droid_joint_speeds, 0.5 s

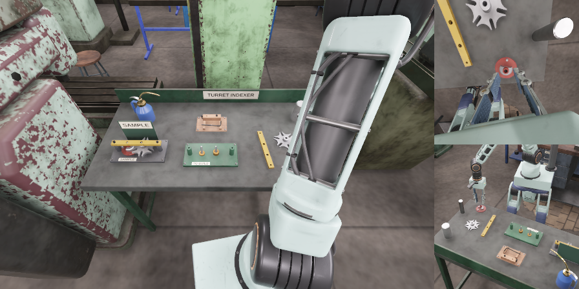R joints 21 28 -28 120 23 37 -65, 321 -291 83, 0 1 -100, 0 -100 -1, 38. Torso joints 408. Base. Camera -5 121 678, 61 -11 -78, -17 -98 0

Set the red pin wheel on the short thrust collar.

[0.04, 0.07, 0.05, 0.01, 0.05, -0.07, -0.04, 0.73, 0.000, 0.000, 0.000, 0.000]
